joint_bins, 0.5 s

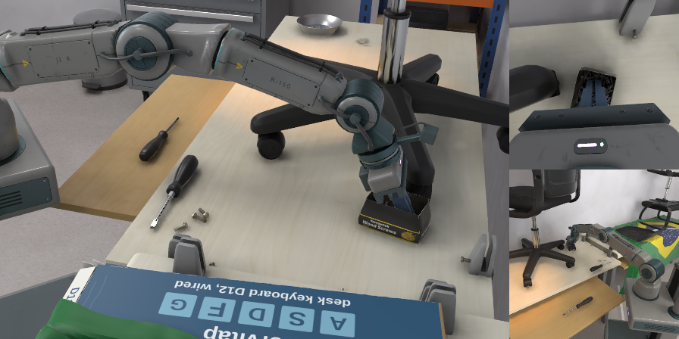R joints 42 71 -5 36 7 46 -3, 658 -562 774, 34 -31 -89, -68 -73 -1, 4. Torso joints 398. Camera -17 -1201 1411, 43 74 -52, 87 -50 1

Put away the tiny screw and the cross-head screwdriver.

128 128 128 128 128 128 128 0 128
